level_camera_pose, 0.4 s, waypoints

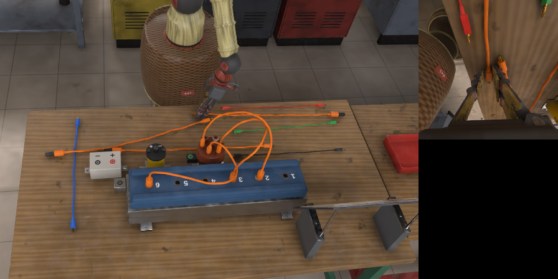R 125 1417 1265, -30 95 -3, 9 0 -100, 24. Base. Camera 2262, 9 78 62, 99 -11 0
R531854566470595497509500400024 B500500500

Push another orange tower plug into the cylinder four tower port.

R531854566470595497509500400000
